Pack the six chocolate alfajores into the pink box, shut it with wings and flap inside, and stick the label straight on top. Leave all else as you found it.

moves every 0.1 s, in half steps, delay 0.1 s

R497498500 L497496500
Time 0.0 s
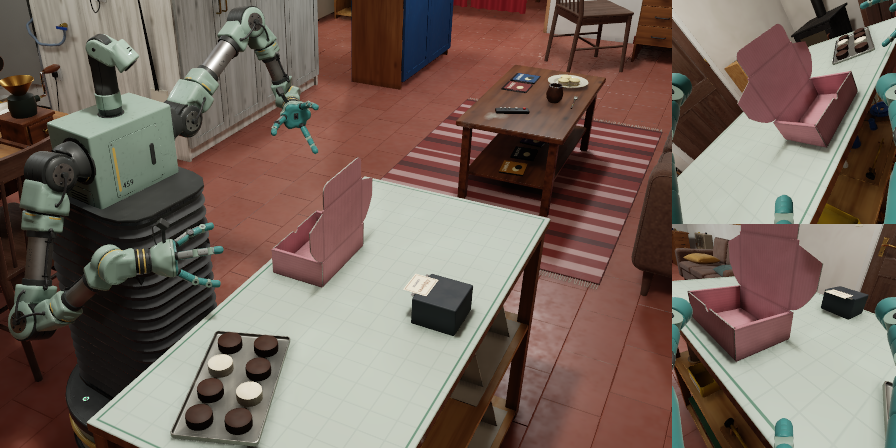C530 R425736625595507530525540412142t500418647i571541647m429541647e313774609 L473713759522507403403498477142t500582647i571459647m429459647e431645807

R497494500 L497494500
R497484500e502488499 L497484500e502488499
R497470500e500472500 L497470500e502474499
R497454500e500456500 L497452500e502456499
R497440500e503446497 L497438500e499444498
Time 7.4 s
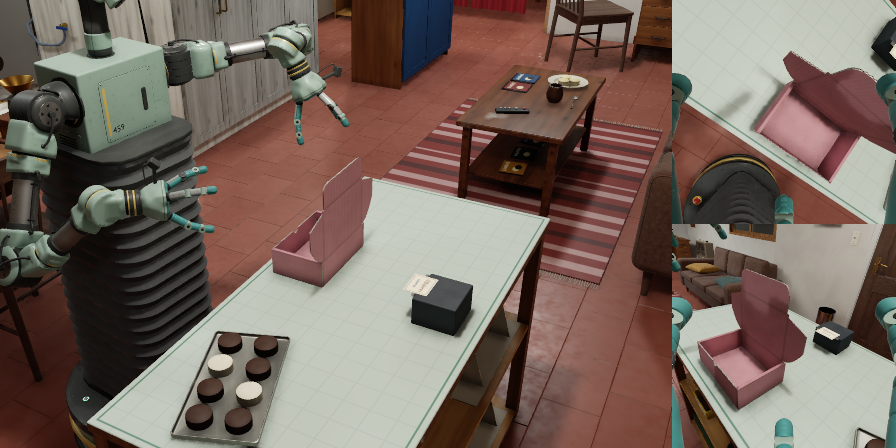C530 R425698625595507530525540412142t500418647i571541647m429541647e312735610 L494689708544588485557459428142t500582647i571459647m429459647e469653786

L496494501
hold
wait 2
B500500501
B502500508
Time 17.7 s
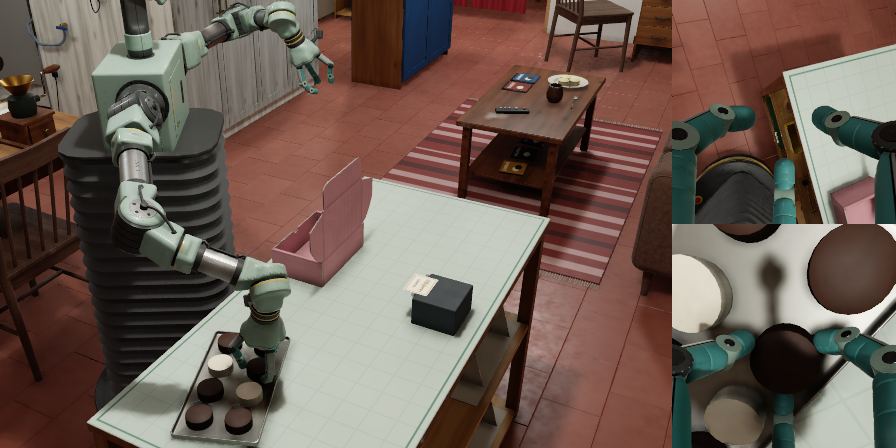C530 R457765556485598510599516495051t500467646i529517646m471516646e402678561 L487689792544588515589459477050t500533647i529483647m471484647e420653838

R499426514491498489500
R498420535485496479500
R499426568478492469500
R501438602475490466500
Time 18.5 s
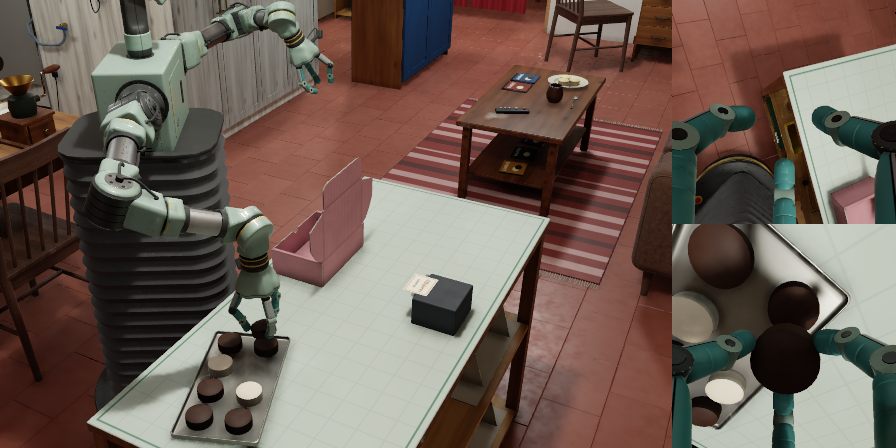C530 R459748577510599490600491502051t500467646i529517646m471516646e394664557 L487689792544588515589459477050t500533647i529483647m471484647e420653838

R520496654486478470500
R523504652491476476500
R526508649497474487500
R525508648502474499500
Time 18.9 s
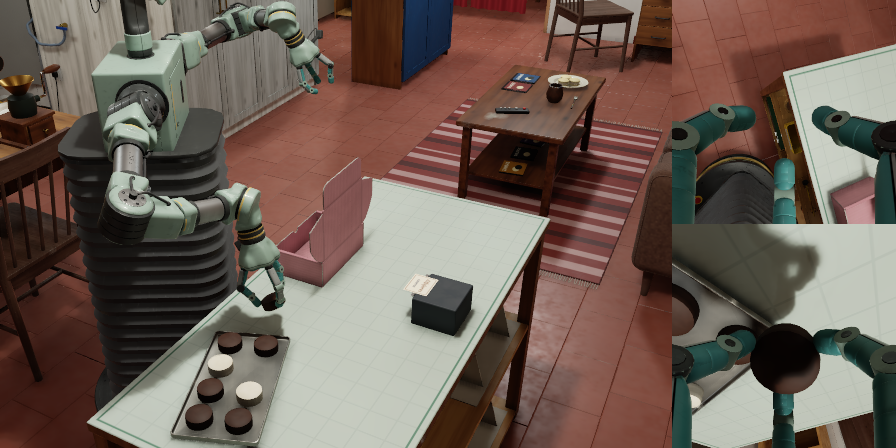C530 R462748598524596484597477513051t500467646i529517646m471516646e399674559 L487689792544588515589459477050t500533647i529483647m471484647e421653838

R521496646505474509500
R515480645508474516500
R507460641509474521500
R503444640509476524500
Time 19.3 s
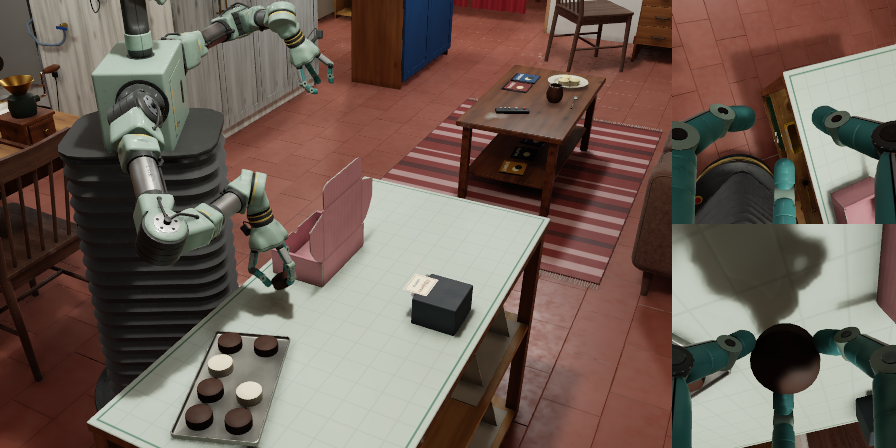C530 R466749621524596490594479526051t500467646i529517646m471516646e413691568 L487689792544588515589459477050t500533647i529483647m471484647e421653838

R503440640509476526500
R508446640506476529500
R523468639505476535500 L497498500
R535492634505476537500e622506625
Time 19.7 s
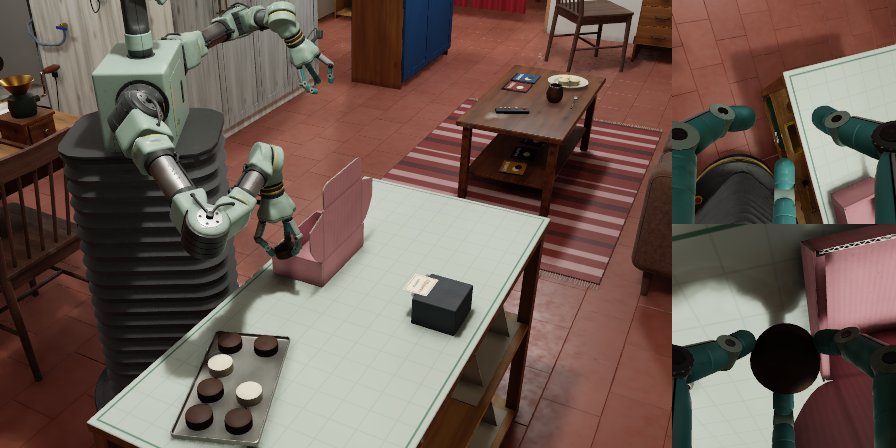C530 R467741643512599497592490537051t500467646i529517646m471516646e434693580 L487689792544588515589459477050t500533647i529483647m471484647e420653838

R540516619504478540500e597520622
R538532598505480537500e570530611
R527534565504484530500
R515526537502490522500
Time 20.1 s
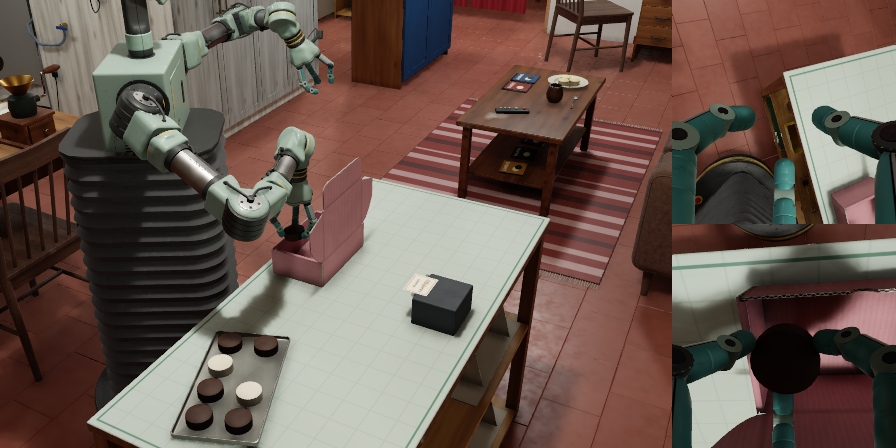C530 R472742663491600499587508548051t500467646i529517646m471516646e451694599 L487689792544588515589459477050t500533647i529483647m471484647e420653838

R504516515
hold
hold
hold
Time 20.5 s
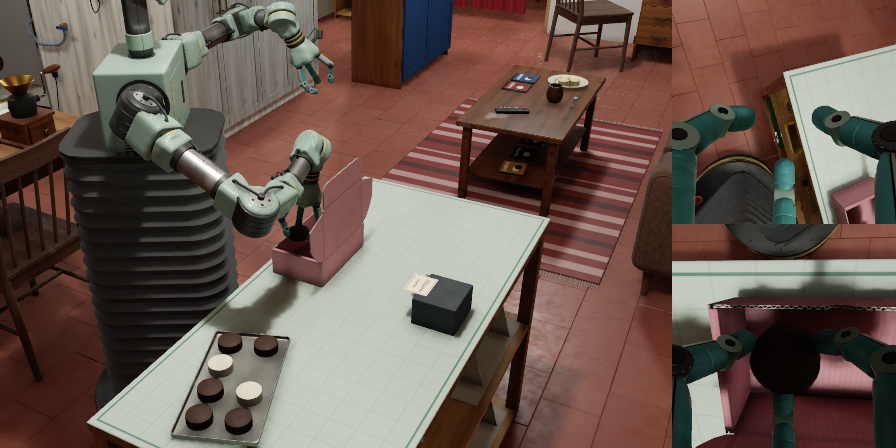C530 R474746667482598499584516552051t500467646i529517646m471516646e454697605 L487689792544588515589459477050t500533647i529483647m471484647e420653838

Ri491493497
hold
hold
hold
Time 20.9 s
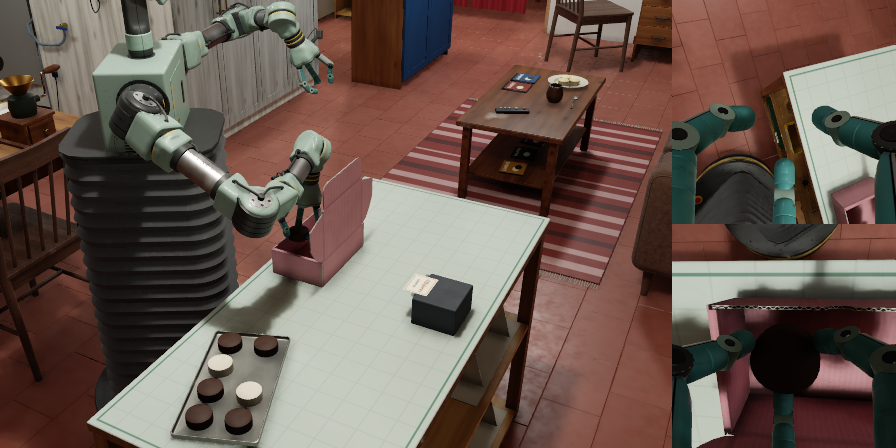C530 R474746667482598499584516552051t500467646i530516646m471516646e454697605 L487689792544588515589459478050t500533647i529483647m471484647e420653838

R499498496
hold
R499498496
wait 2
R497520497
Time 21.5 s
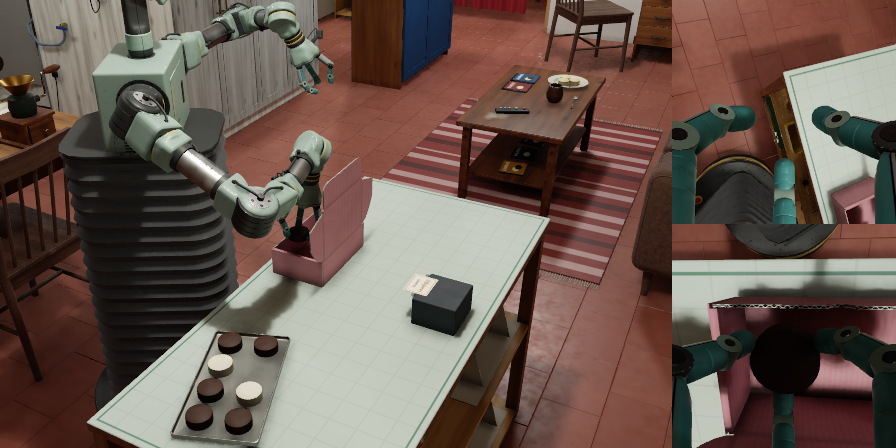C530 R474746667482598499584516552051t500467646i530516646m471516646e454697605 L487689792544588515589459477050t500533647i529483647m471484647e420653838

R497542497
R496570498e471560516
R496584498e465570521
R496578498e465566521
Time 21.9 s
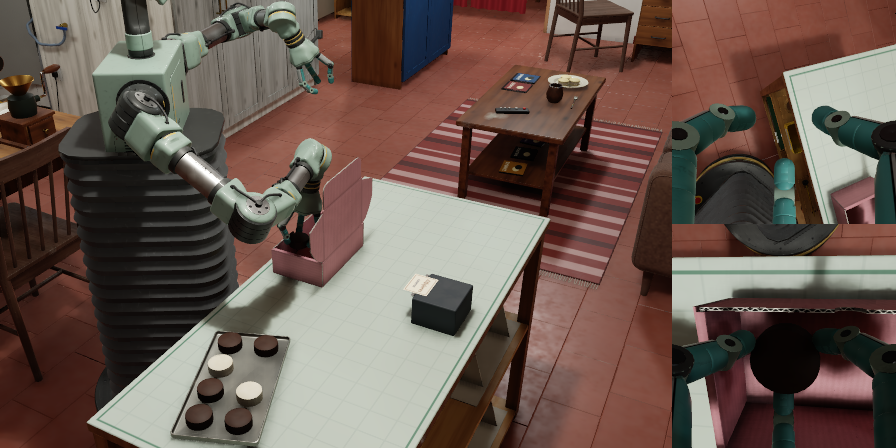C530 R474755667482598499584516552051t500467646i530516646m471516646e450704606 L487689792544588515589459477050t500533647i529483647m471484647e420653838

R496566498i490495497
R499548498
R497536500
R499522498
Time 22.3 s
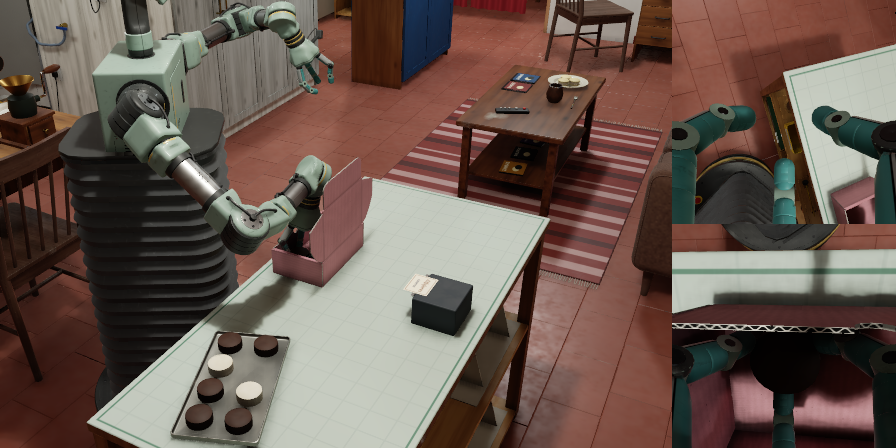C530 R474763667482598499584516552051t500467646i529516646m471516646e447710608 L487689792544588515589459477050t500533647i529483647m471484647e420653838

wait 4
Rt500504499i495497499m505498499
Rt500499500i499500500m501500500
Rt500498500i501501500m499501500
Rt500497500i502501500m498501500
Rt500497500i503502500m497502500
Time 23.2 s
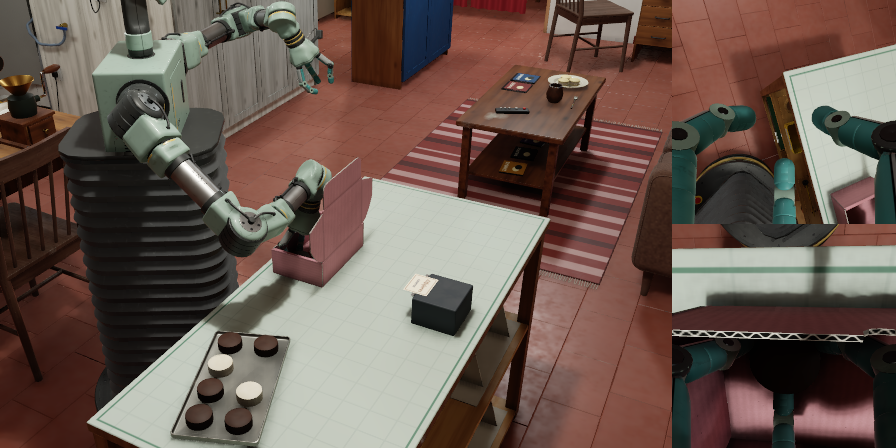C530 R474766667482598499584516552054t500465646i531517646m470517646e446712609 L487689792544588515589459478050t500533647i529483647m471484647e420653838

Ri502501500m498501500
hold
Rt500499500i501501500m499501500
R499486498
R499462498
R497430497
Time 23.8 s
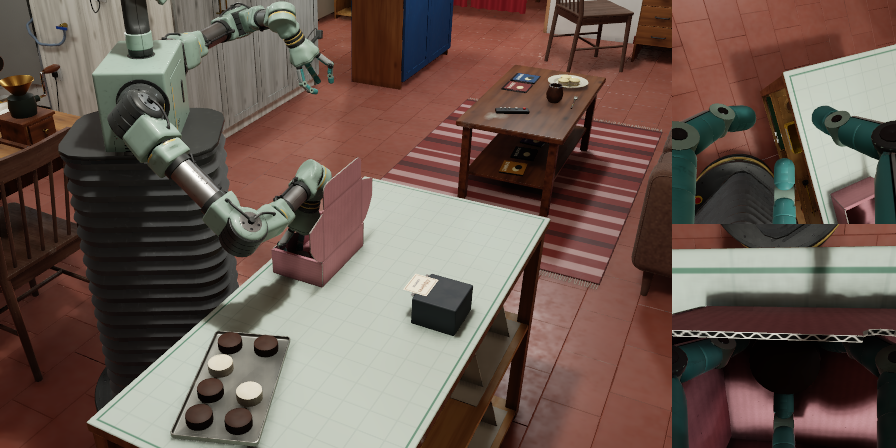C530 R474765667482598499584516552060t500462646i533519646m467519646e446712609 L487689792544588515589459477050t500533647i529483647m471484647e420653838

R496402495501498494500
R493382485500496487500e532422466
R486370470499494477500e521414450
R479366452499494473500e509408436
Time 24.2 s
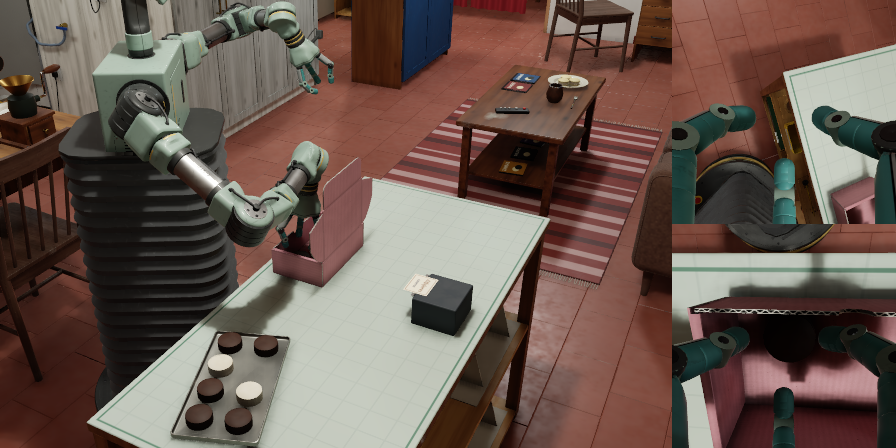C530 R474750666486599499584512553061t500462646i533519646m467519646e450703605 L487689792544588515589459477050t500533647i529483647m471484647e420653838

R477366436498492468500e497402427
R477370424496492470500e485402422
R480374416497490471500e472404422
R491382407496490473500e459410418
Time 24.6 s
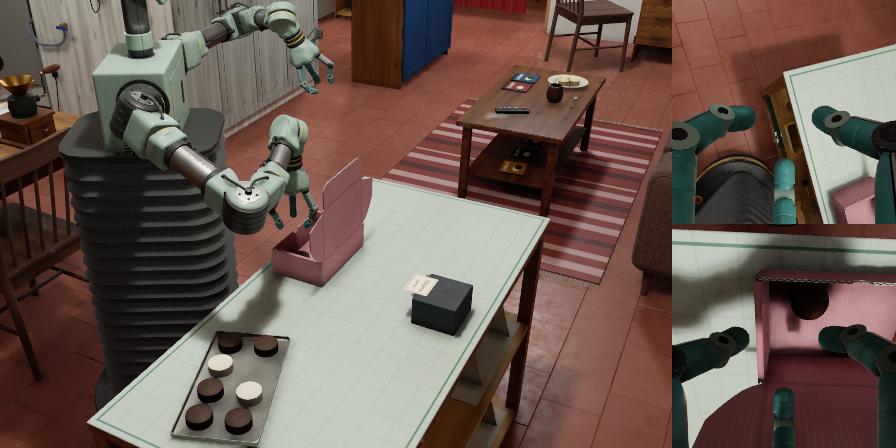C530 R472730657503600498583499556061t500462646i533519646m467519646e451688594 L487689792544588515589459477050t500533647i529483647m471484647e420653838

R503390397493488472500e446422418
R519414387490486475500e434448422
R531444377487482475500e419480426
R533484370484480477500e407516434
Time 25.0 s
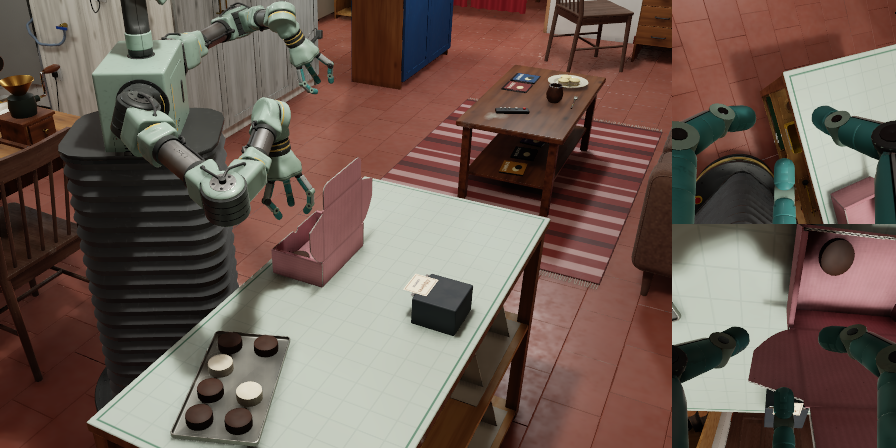C530 R473714641518598495578489562061t500462646i533519646m467519646e443675580 L487689792544588515589459477050t500533647i529483647m471484647e420653838

R523522367481478480500
R508554370480478482500
R490576374480478488500
R477586380480476491500
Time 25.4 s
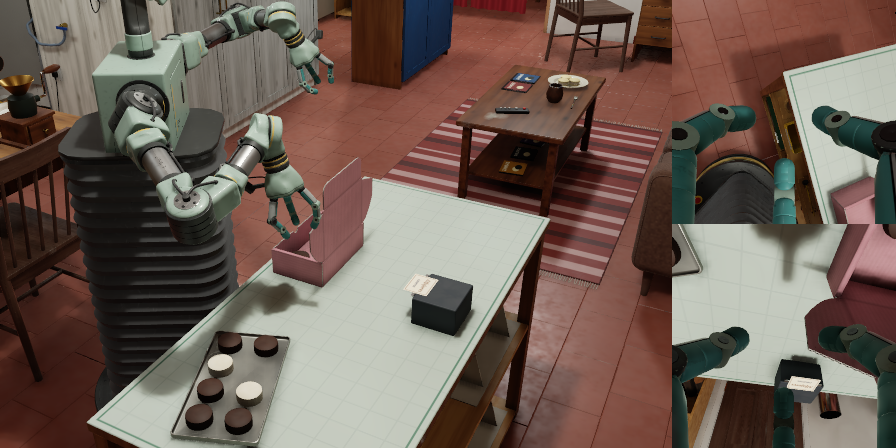C530 R477718620529595490569487571061t500462646i533519646m467519646e427679570 L487689792544588515589459477050t500533647i529483647m471484647e420653838

R465588384481474495500
R456586386482472500500
R449582387485472507500
R443580386490472513500
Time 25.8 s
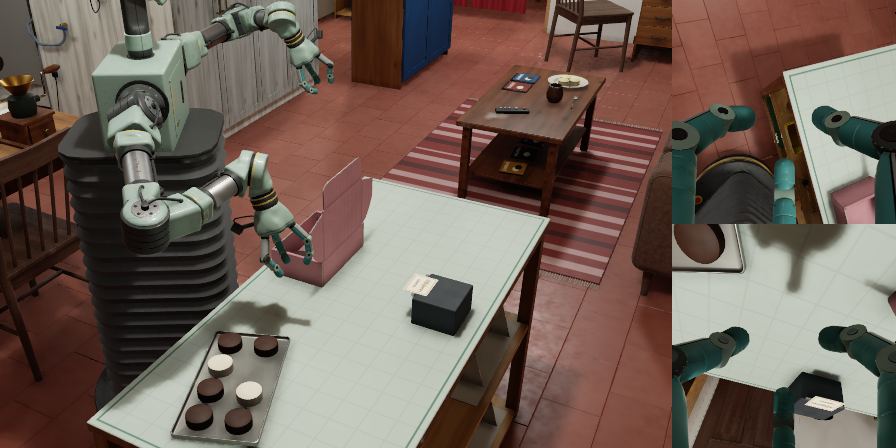C530 R471734600532593484557494582061t500462646i533519646m467519646e402677560 L487689792544588515588459477050t500533647i529483647m471484647e420653838

R442578385497474518500
R446578389504476520500
R452580397508478522500
R461574418508480519500
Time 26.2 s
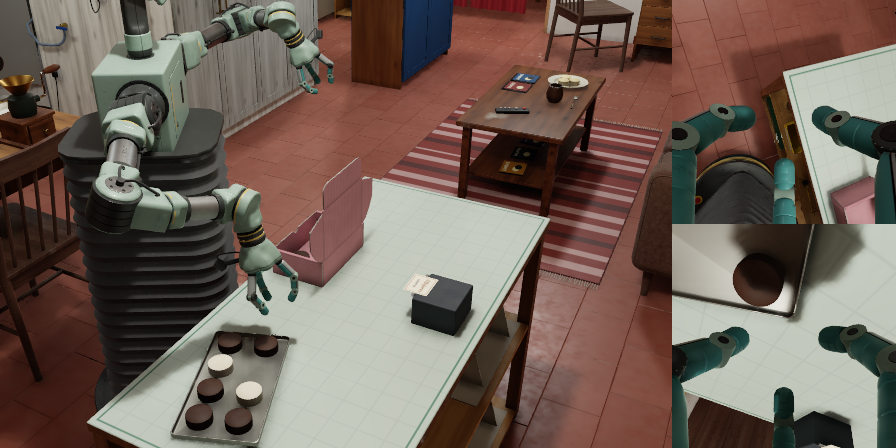C530 R463745585525596487547500588061t500462646i533519646m467519646e394665557 L487689792544588515589459477050t500533647i529483647m471484647e420653838

R473562445507486515500
R484542471506490511500
hold
hold
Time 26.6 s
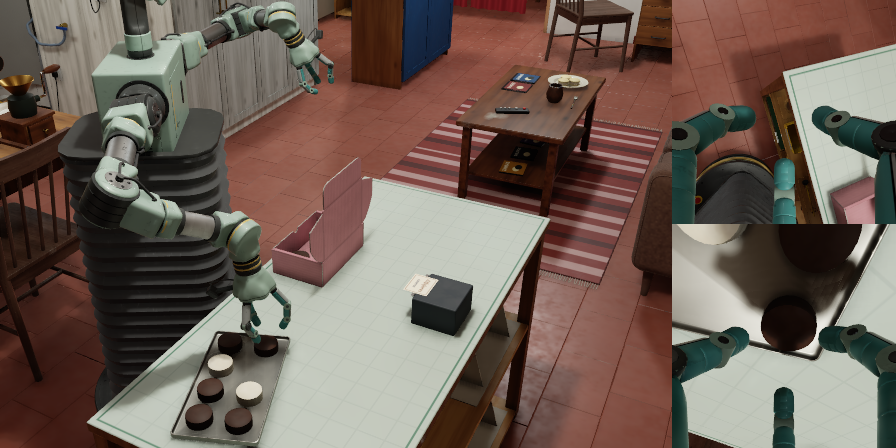C530 R459755576517598493540500592061t500462646i533519646m467519646e392662557 L487689792544588515589459477050t500533647i529483647m471484647e420654838

hold
hold
R497498500
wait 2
R498518501t500496500i503502500m497502500
R498538501
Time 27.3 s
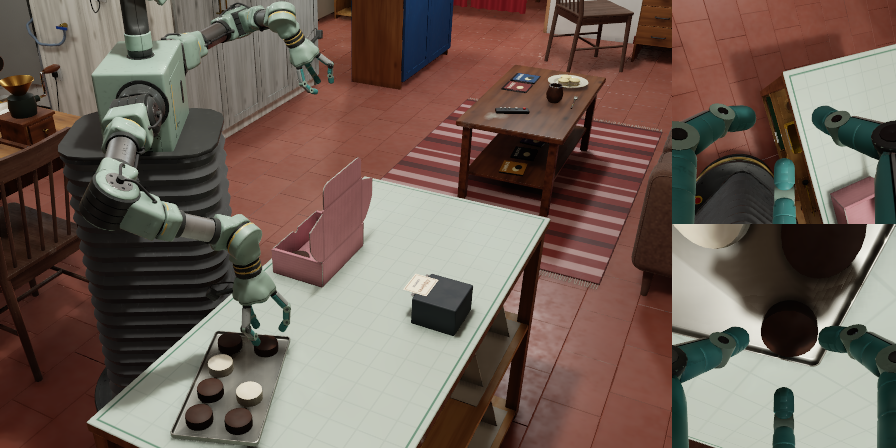C530 R459756576517598493540500592061t500461646i534519646m467519646e392663557 L487689792544588515589459477050t500533647i529483647m471484647e420653838

R498552504
R498550501
R498536501
hold
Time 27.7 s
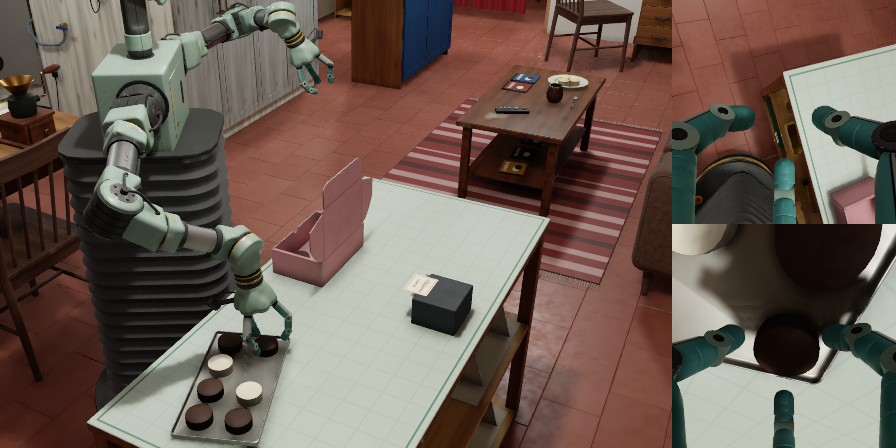C530 R459763576517598493540499592068t500458646i536521646m464521646e393668557 L487689792544588515589459477050t500533647i529483647m471484647e420653838

hold
hold
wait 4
R498498504
hold
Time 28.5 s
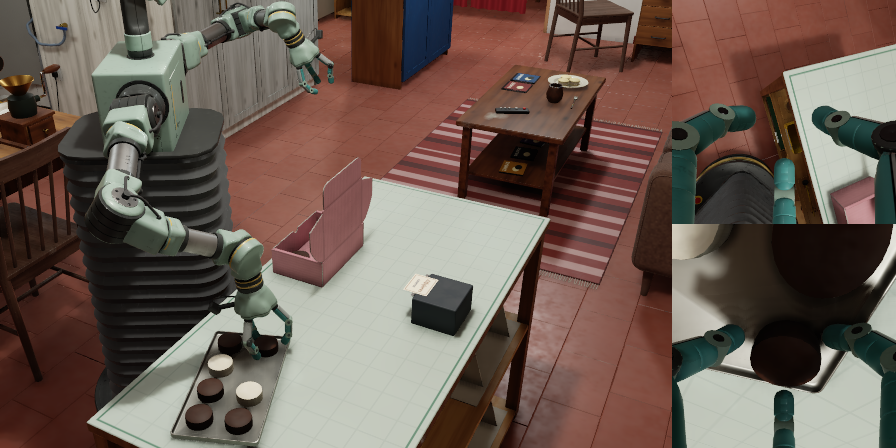C530 R459765576517598493540500592068t500458646i536521646m464521646e393670558 L487689792544588515589459477050t500533647i529483647m471484647e420653838

hold
R498496501
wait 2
Rt500508500i493496500m507496500
Rt500511500i490494500m510494500
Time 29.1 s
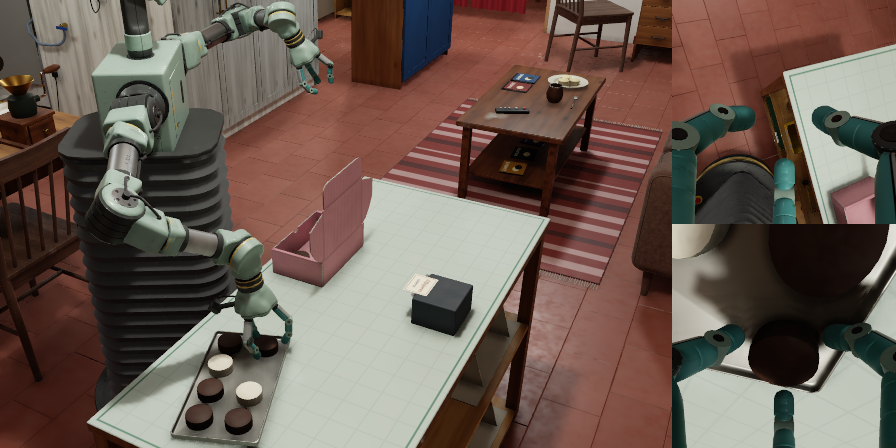C530 R459765576517598493540500592065t500459646i535520646m465520646e393671558 L487689792544588515589459477050t500533647i529483647m471484647e420653838

Rt500511500i490494500m510494500
Rt500501500i498499500m501499500
Rt500503499i495497498m504498498
Rt500506497i490494496m509495496
R497484500t500507498m510495497
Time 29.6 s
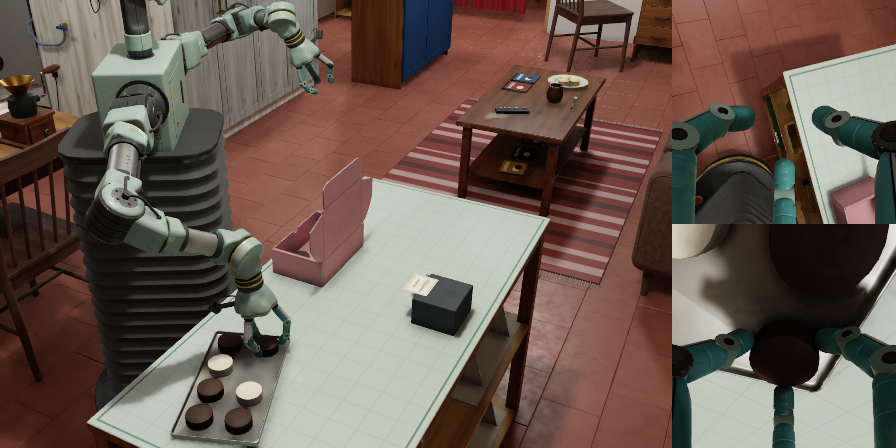C530 R459765576517598493540500592053t500465647i530517647m470517647e393671558 L487689792544588515589459477050t500533647i529483647m471484647e420653838

R497460500t500507498
R498436517496496495500
R501422546491490492500m508496498
R503430583488484489500
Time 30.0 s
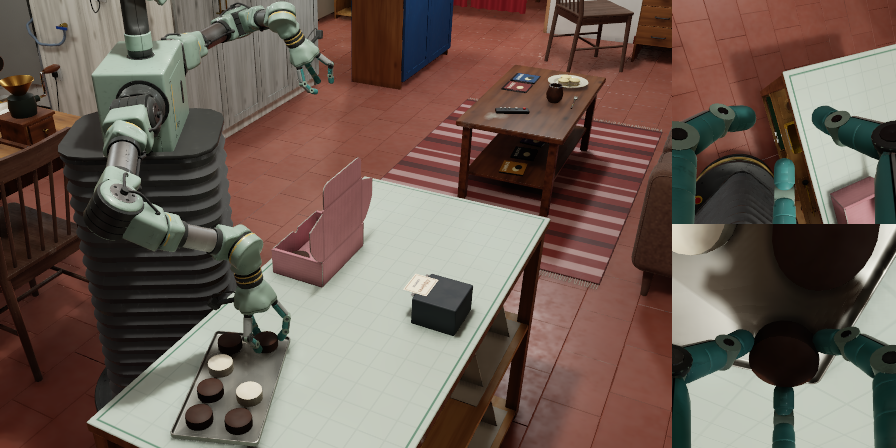C530 R459761576517598493540500592051t500466646i529517646m471516646e393667557 L487689792544588515589459477050t500533647i529483647m471484647e420653838

R505454617487480487500
R507478639488476489500
R510490649491474492500
R516490649493472498500
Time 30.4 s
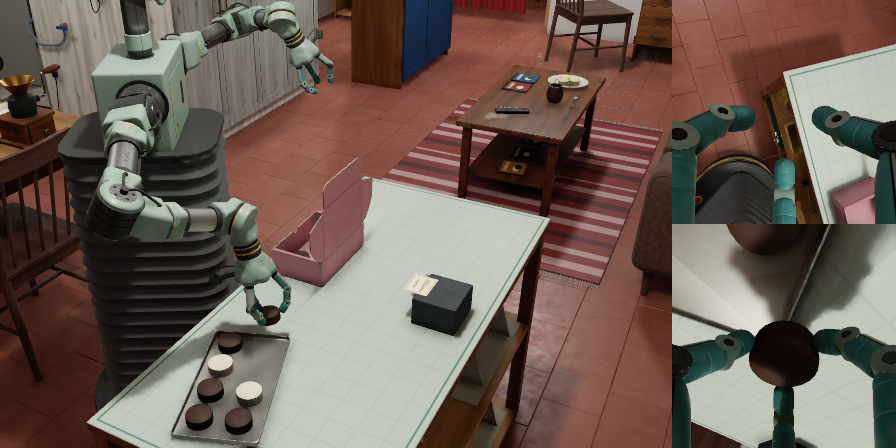C530 R460753592523597489530504595051t500466646i529517646m471516646e394671558 L487689792544588515589459477050t500533647i529483647m471484647e420653838

R522486650497470503500
R532472647501472504500
R542458641504474502500
R552444633507478499500
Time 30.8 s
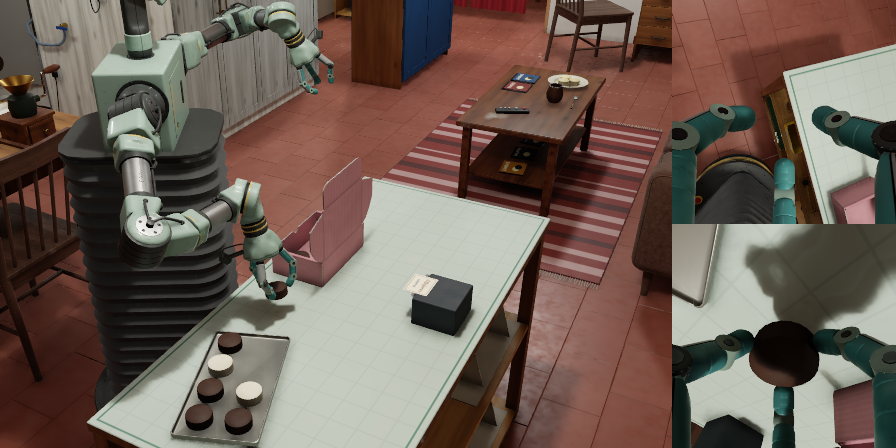C530 R463751615525596490516506599051t500466646i529517646m471516646e405691565 L487689792544588515589459477050t500533647i529483647m471484647e421653838

R558434625508482494500e616542576
R558434625510486490500e614532580
R554444629510488487500e610528588
R547464634508490488500e605532597
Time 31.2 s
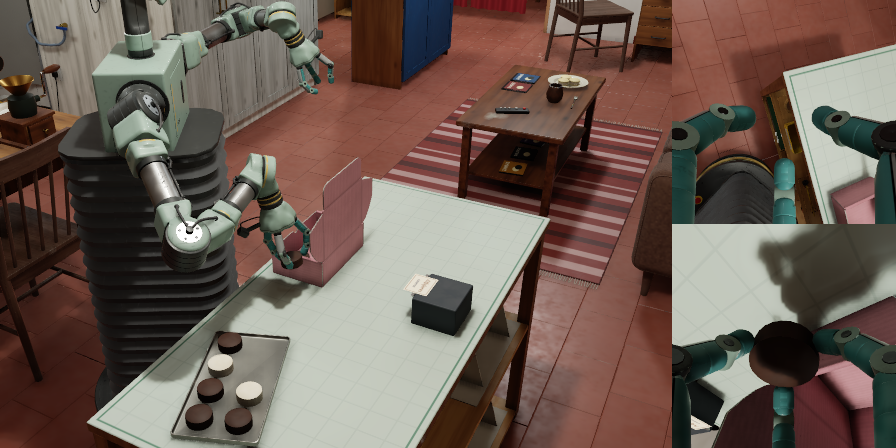C530 R474741638528596498505501600051t500466646i529517646m471516646e427701580 L487689792544588515589459477050t500533647i529483647m471484647e420653838

R542488641508492491500e598538611
R548506639505494496500e593538620
R563516634501496502500e588534630
R583516621499496508500e585520632
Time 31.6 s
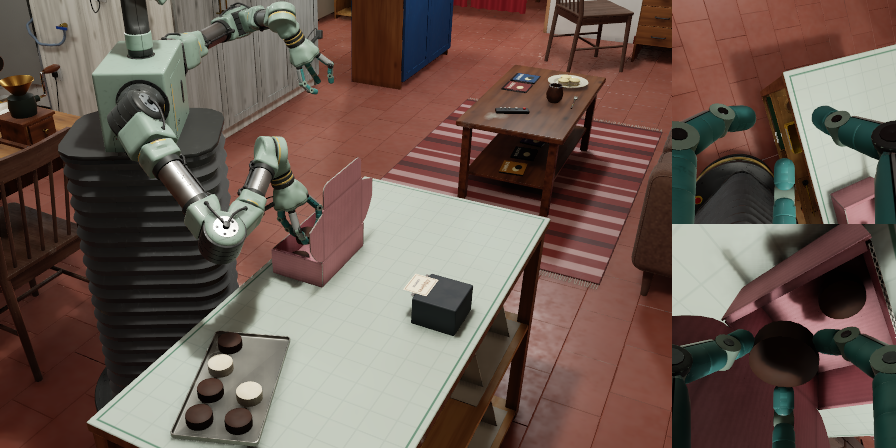C530 R480739657532595502501497600051t500466646i529517646m471516646e439705593 L487689792544588515589459477050t500533647i529483647m471484647e420653838

R600516607497494515500e581506635
R599518587496494521500e569500622
R580522564496496521500e549500602
R554520538497496515500
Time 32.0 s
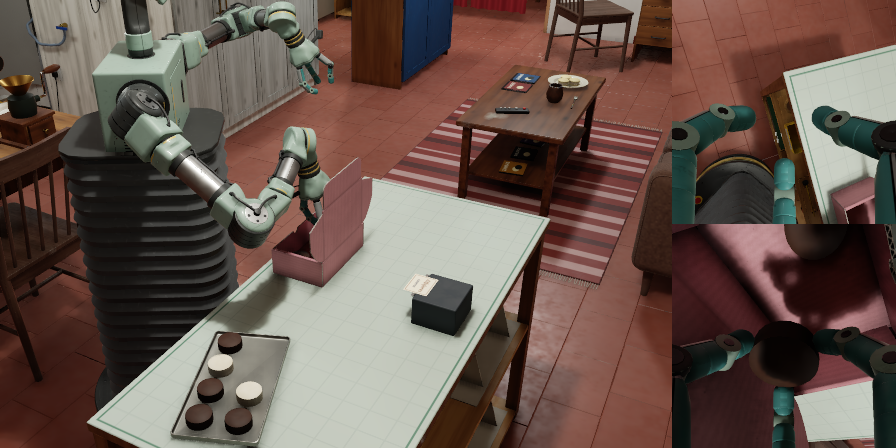C530 R494743675525597501499499600051t500466646i529517646m471516646e452707613 L487689792544588515589459477050t500533647i529483647m471484647e420653838

R528512518499498508500
hold
hold
hold
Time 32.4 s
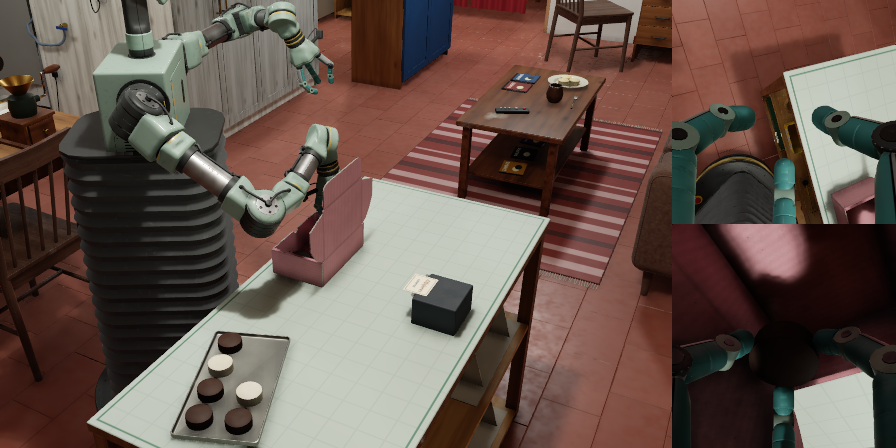C530 R501746680518598500497500600051t500466646i529517646m471516646e456707621 L487689792544588515589459477050t500533647i529483647m471484647e420653838

hold
hold
hold
hold
R498496494
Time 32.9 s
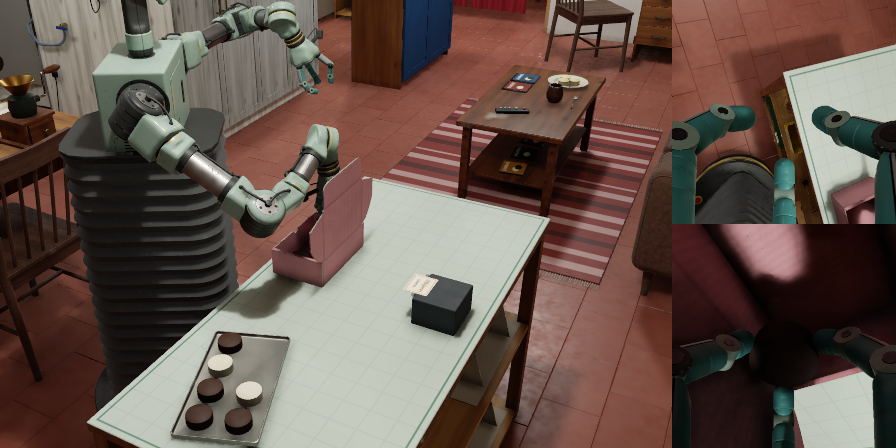C530 R501746680518598501497500600051t500466646i529517646m471516646e456707621 L487689792544588515589459477050t500533647i529483647m471484647e420653838

hold
hold
hold
hold
R497520500i492494497m508495498
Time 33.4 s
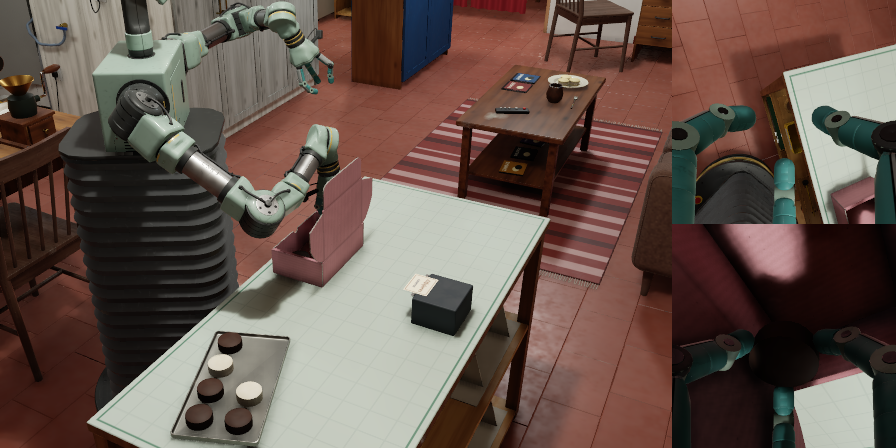C530 R501746679518598501497500600051t500466646i529517646m471516646e455707621 L487689792544588515589459477050t500533647i529483647m471484647e420653838

R497544500
R497570500
R499582498
R496578498
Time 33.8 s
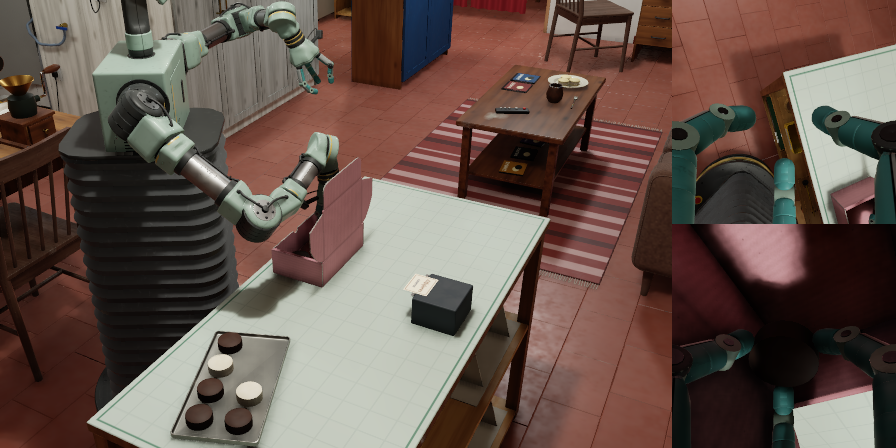C530 R502753680518598501497500600051t500466646i530516646m471516646e453711622 L487689792544588515589459478050t500533647i529483647m471484647e420653838

R496564498
R496548498e479530515
R497536497e483524514
hold
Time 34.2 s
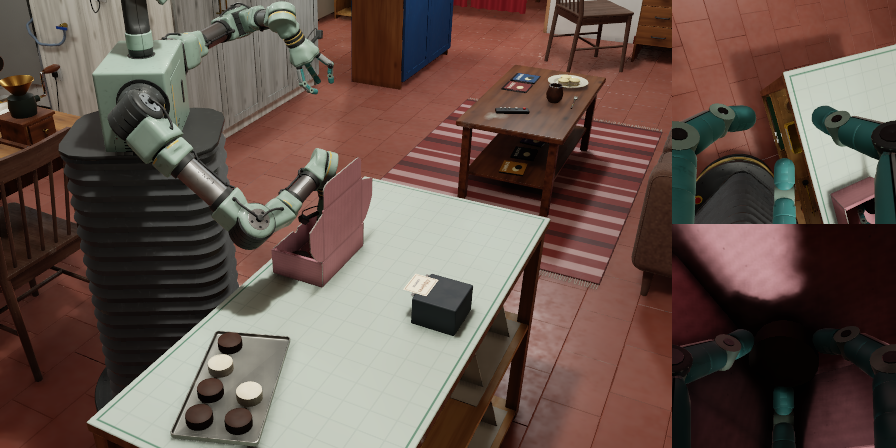C530 R501763679518598501497500600051t500466646i530516646m471516646e449717624 L487689792544588515589459477050t500533647i529483647m471484647e420653838

R499510498
hold
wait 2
Rt500505499i494496498m506496498
Rt500502500i498499500m502499500
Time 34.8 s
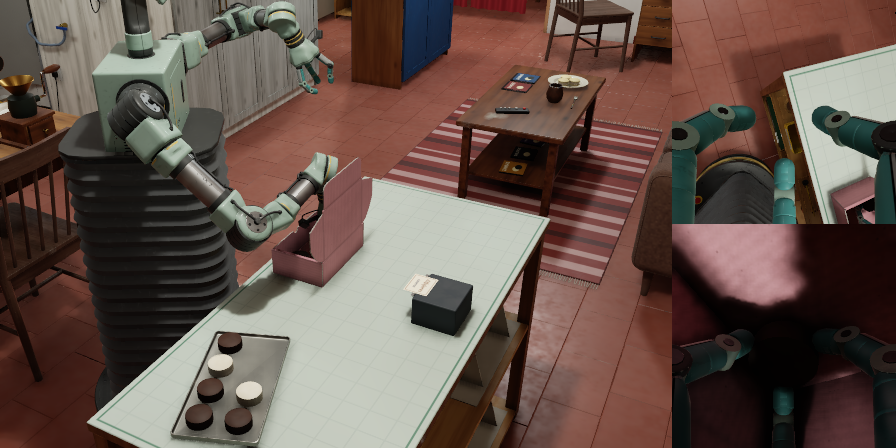C530 R501765679518598501497500600052t500465646i530516646m471516646e447719625 L487689792544588515589459477050t500533647i529483647m471484647e420653838

Rt500499500i501500500m499500500
Rt500498500i502501500m498501500
Rt500497500i502501500m497502500
Ri502501500
Rm499501500
Ri501501500m498501500
R497492497i501502500
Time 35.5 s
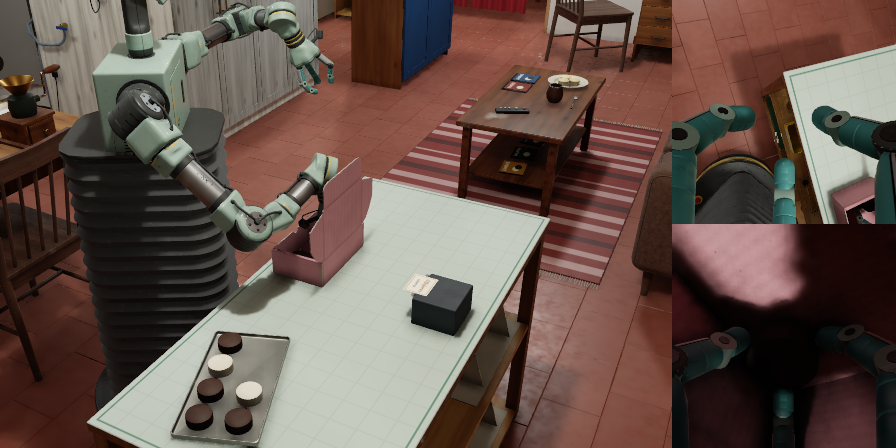C530 R501766680518598501497500600059t500462646i533518646m468518646e447719625 L487689792544588515589459477050t500533647i529483647m471484647e420653838

R497474497t500499500m499501500
R497448497
R497418497
R491396492499500496500
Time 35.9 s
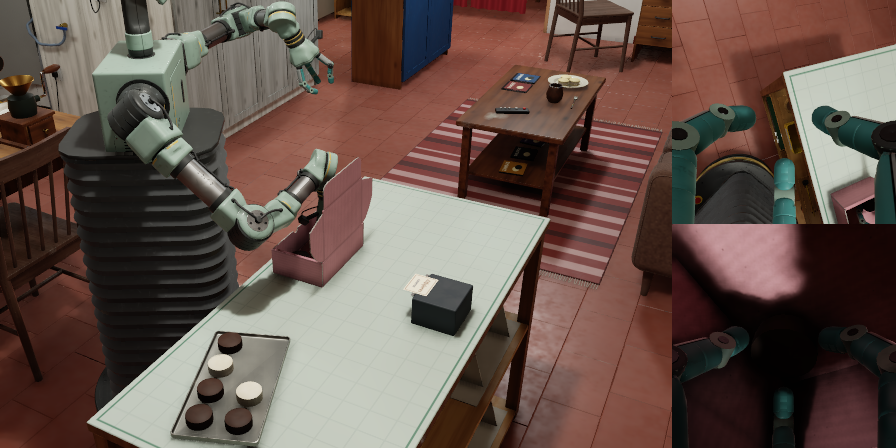C530 R501762679518598501497500600061t500461646i533519646m467519646e448718624 L487689792544588515589459477050t500533647i529483647m471484647e420653838

R468392470499498493500
R440404446498496488500
R416426419500494490500e475464394
R403448403500492490500
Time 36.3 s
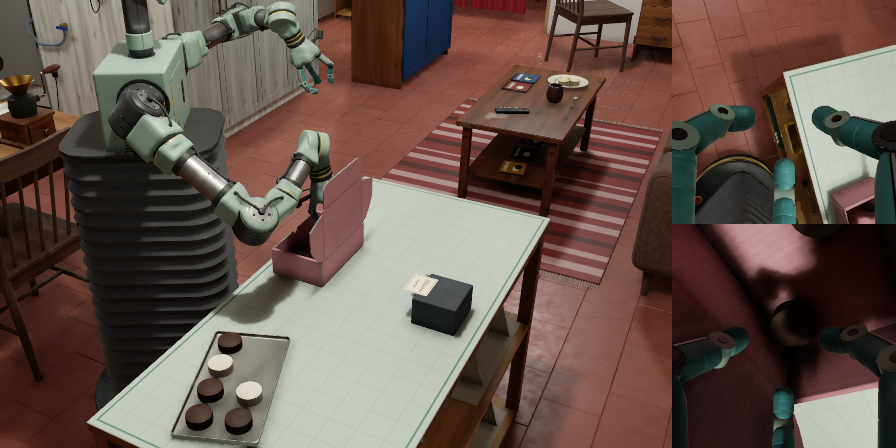C530 R497746675523597500496500600061t500461646i533519646m467519646e452710617 L487689792544588515589459478050t500533647i529483647m471484647e420653838

R400468390498490494500
R404484382495488497500
R413498375492486499500e406486381
R424510369490486500500e393490391
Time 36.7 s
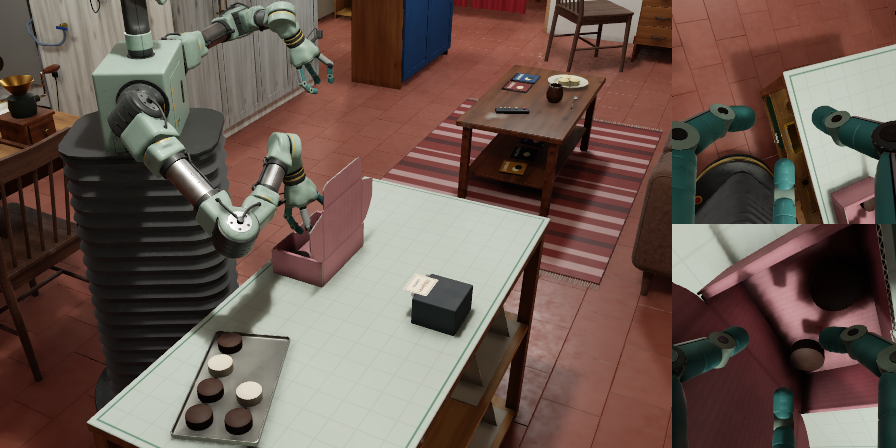C530 R482741658527596501491502600061t500461646i533519646m467519646e443706598 L487689792544588515588459477050t500533647i529483647m471484647e420653838

R434520365487488500500
R444524362484490500500
R453528360484492500500
R459528358483494498500
